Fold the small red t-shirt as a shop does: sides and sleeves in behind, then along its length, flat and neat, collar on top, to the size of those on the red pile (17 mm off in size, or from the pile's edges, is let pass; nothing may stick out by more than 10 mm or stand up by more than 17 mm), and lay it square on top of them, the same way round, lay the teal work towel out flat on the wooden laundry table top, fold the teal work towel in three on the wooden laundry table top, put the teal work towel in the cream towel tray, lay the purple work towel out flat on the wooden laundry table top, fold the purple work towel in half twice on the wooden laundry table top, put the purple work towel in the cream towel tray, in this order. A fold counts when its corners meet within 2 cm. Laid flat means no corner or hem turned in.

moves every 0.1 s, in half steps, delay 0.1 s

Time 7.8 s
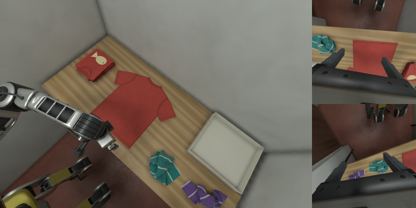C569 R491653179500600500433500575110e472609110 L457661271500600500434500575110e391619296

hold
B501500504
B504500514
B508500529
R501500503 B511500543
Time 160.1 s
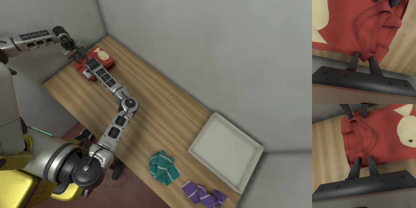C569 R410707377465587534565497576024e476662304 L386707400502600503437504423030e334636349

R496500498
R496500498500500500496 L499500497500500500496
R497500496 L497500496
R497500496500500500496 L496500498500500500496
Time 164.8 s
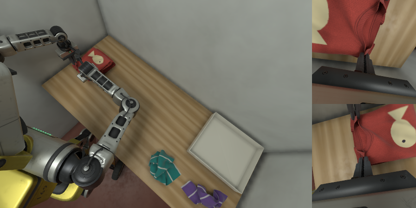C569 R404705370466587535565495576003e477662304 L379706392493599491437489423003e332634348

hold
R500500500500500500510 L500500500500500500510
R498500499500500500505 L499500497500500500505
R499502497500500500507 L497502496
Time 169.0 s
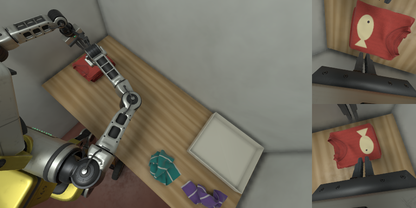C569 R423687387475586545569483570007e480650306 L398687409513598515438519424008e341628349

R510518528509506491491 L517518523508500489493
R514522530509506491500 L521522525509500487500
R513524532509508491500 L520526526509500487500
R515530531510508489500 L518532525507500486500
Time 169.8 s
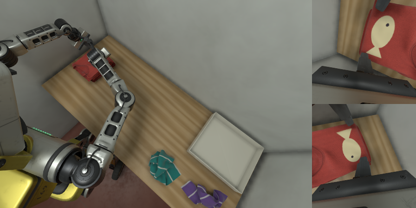C569 R428698400493581558573465559000e473653308 L406698419531591526444540427000e343637350

R508532515505504496500 L508532511
R505528507502502496500 L506528505
R503522504 L503524504501500498500
R501512503
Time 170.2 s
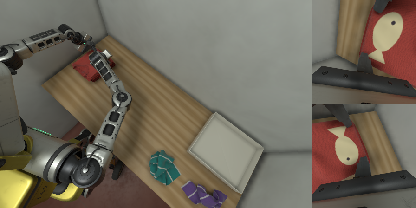C569 R430704402497580560572461557000e469655308 L407705421534590528445543428000e344642350

hold
L500500500
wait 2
R500502500 L500504500
R500506500 L500506500
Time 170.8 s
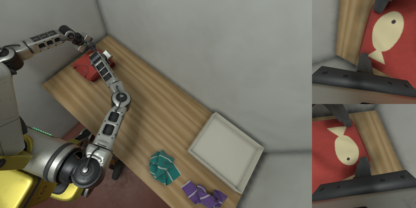C569 R430705403497580560572461557000e469656308 L407706421534589529446544428000e344643350

R500506500 L500506500
R500506500 L500504500
R500506500 L500506500
R500506500 L500506500
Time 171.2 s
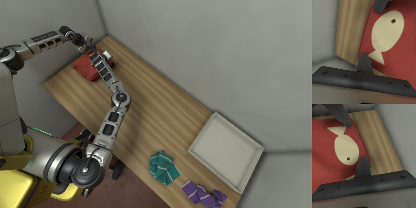C569 R430706403497580560572461557000e468656308 L407707421534589529446544428000e345644350

R500506500 L500506500
R500506500 L500506500
R500506500 L500506500
R500506500 L500506500
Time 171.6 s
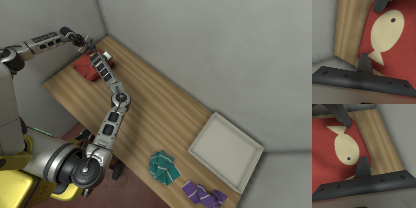C569 R430707403497580560572461557000e468657308 L407708421534589529446544428000e345644350

R500508500 L500508500
R500508500 L500510500
R500508500
R500502500 L500502500
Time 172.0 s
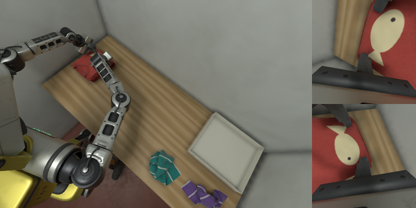C569 R430708403497580560572460557000e468657308 L407709421534589529446544429000e345645350

hold
hold
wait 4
R502502501 L502502501
R504502502 L504502502
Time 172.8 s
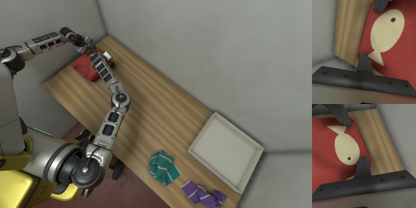C569 R430708403497580560572460557000e468657308 L407709421534589529446544429000e345645350

R504502505 L504502505
R504502505
R506502505 L503504504
R506502505 L504504505
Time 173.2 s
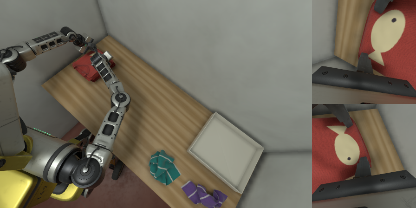C569 R430708403496580560572461557000e468657308 L408708422534589529446544428000e346645350

R504502505
hold
hold
hold
R504492502499500502500 L502492501499500502500
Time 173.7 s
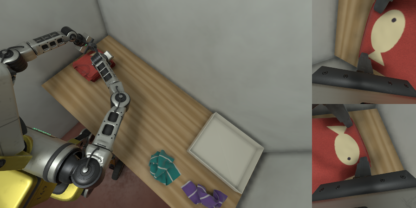C569 R431708404496580560572461557000e467657308 L408709422534589529446544429000e347645350

R502480501 L500480500496500503500
R500472500496498503500 L498472499496500503500
R496470495495496504500 L496470495496500503500
R491472491495496504500 L491472491495500506500
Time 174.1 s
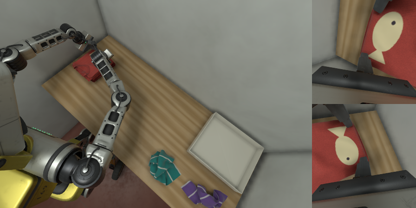C569 R431704404495581558573463558000e468655308 L408705422533590527445542428000e348643350

R488476485493496505500 L485476485491500509500
R482480475491494509500 L478478477490500511500
R476482465489492512500 L470480471489502512500
R471484460486490513500 L465482464488502514500
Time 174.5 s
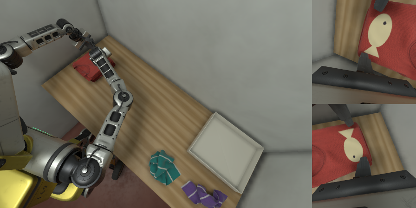C569 R428699400489583554572469562000e471653308 L405700419528594522443534426000e346639350

R468488458486490513500 L463486463487500516500
R470492459489492512500 L464492465487500516500
R470498462490494511500 L468496467487502516500
R473502465491494509500 L469500468488502514500
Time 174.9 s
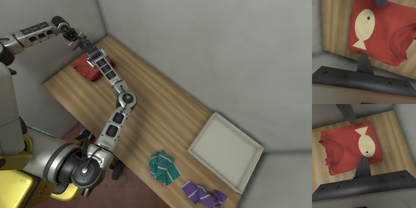C569 R421696390476586544570483570000e475653307 L397696410516598512439519423000e341635350

R474502468492494507500 L470500471488500514500
R476500472494494508500 L471500473491500513500
R479498475495496506500 L476500476492500511500
R482500479495496504500 L479502480493500510500
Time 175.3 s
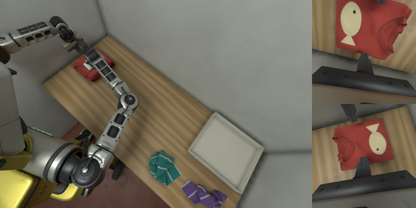C569 R416696383470587539567491573000e476655306 L390696404506600505437507423000e339633349

R484500483495496504500 L483500484494500508500
R492502489 L489500490497500505500
hold
hold
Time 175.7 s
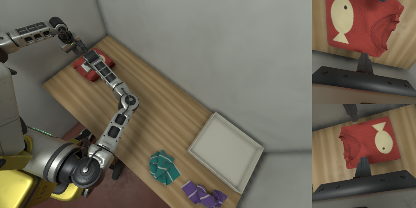C569 R413696380467587536566494575000e477655306 L387696401501600501437502423000e337632349

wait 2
R496502495 L497504494497500501500
R489506487 L490508488496500503500
R484512483499500502500 L486512484495500504500
R485514481 L485516481
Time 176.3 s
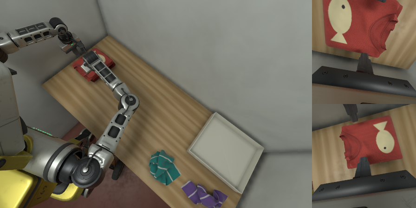C569 R412697379467587536566494575000e477656305 L387697400500600500437500423000e336632349

R486518484499498502500 L484520483496500503500
R488520485497498501500 L488524485496500503500
R490524488 L490526488496500503500
R493526492499498502500 L491526491496500503500
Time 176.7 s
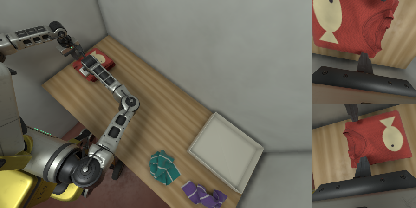C569 R409700375466587535566496575000e477659305 L383701396498600497437496423000e333633349

R494524495499498502500 L494524495
R499520497 L497520496
R498512499 L499512497
hold
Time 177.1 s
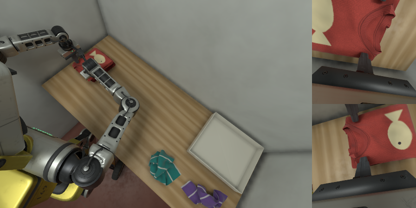C569 R408705374465587533565497576000e477661304 L382706395496600496437494423000e333636349

hold
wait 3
R499498502
hold
hold
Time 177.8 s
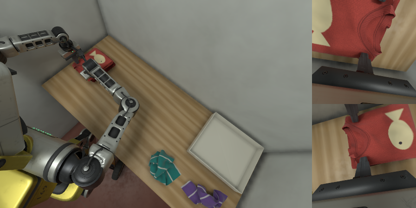C569 R407706374465587534565497576000e477661304 L382707395496600496437495423000e333636349

R502500501
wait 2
R500504500 L500502500
R500506500 L500506500
R500508500 L500508500
R500506500 L500508500
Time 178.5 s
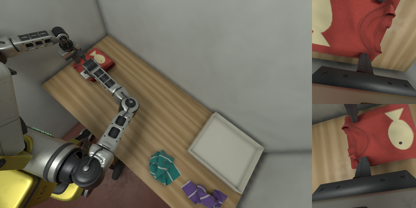C569 R408706374465587534565497576000e477662304 L382707395496600496437495423000e333636349

R500506500 L500506500
R500506500 L500506500
R500508500 L500508500
R500508500 L500508500
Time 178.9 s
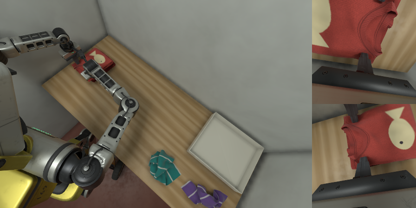C569 R408707374465587534565497576000e477662304 L382709395496600496437495423000e333637349

hold
hold
R499504497
R497504496 L498502499
R497504494 L496502498
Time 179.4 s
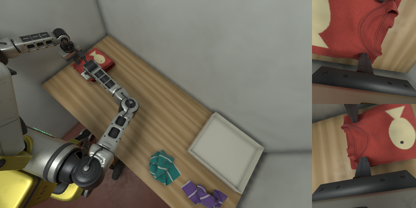C569 R407708374465587534565497576000e477663304 L382709395496600496437495423000e333637349

R493504492 L496502498
R493504492 L497502496
R491502491 L497502496
R491502491 L497502496
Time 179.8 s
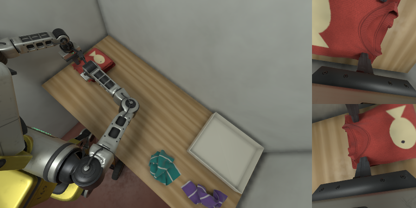C569 R407708373465587534565497576000e477663303 L382709394497600496437495423000e332637349

R493504492 L496502498
R495504493 L496502498
R497502494
L498502499
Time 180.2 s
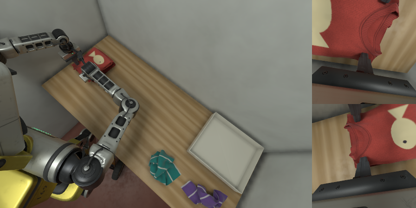C569 R405708372465587534565497576000e477663303 L381710394497600496437495423000e332637348

hold
hold
R498502499
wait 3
R498488499 L498488499
R498470499 L498470499e496478498
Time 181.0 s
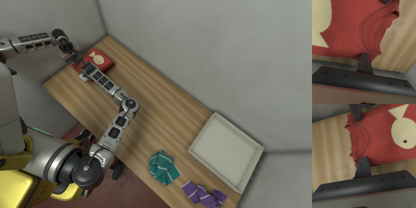C569 R405708371465587534565497576000e477663303 L381710393497600496437495423000e331637348

R501454498 L502456501
R505448498498498499510 L505448503500500500510
R513444498497496496507 L508444506501500498508
R519442494498496495509 L510442512503500499514
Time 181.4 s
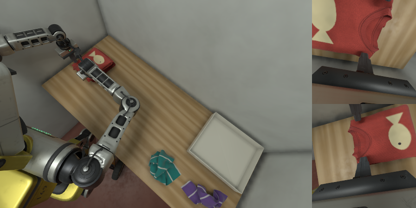C569 R406700371465588533565497576000e478659304 L381701394496600496437495423000e331632348

R527444492497494492500 L510446515504500497500
R532450490497492492500 L514450516504500497506
R530460491497492492500 L512460515504500497500
R524470492497494492500 L513468514504500497500
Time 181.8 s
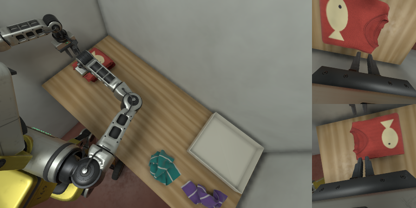C569 R411688369468590530561495579008e481651305 L383689397498600498437498422021e332628348

R514484496 L507484508
R505494498499500497505
R500500500500500500500
hold
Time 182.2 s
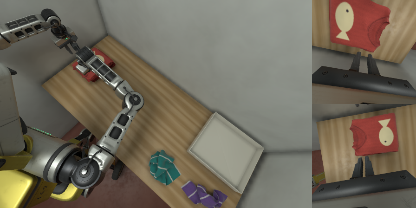C569 R414684368471591528559494581012e482648305 L385685398499600500437499422021e334626348

R500502500500500500497
hold
hold
hold
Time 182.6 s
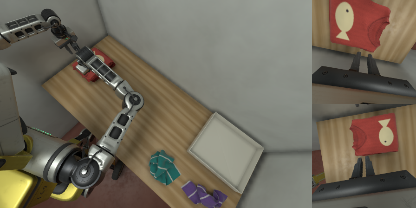C569 R414684368471591528559494581010e482648305 L385685398499600500437499422021e334626348

B500500496
B500500483
B500500466
R504500500 L504498500500502500500 B500500451
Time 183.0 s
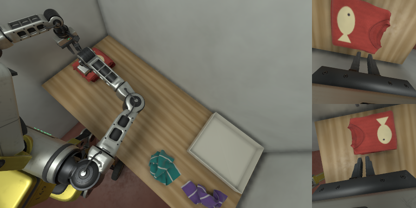C569 R418684367472591529561494579010e484648303 L390685399500600500434500425021e336626349

B500500440
L503500499 B500500434
B500500435
B500500441
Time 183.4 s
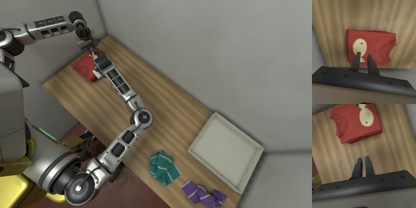C569 R438684362477591534573494568010e492648287 L415685397500600500423500436021e355626358

B500500452
B500500467
L497500501 B500500485
R497500501 L495500502
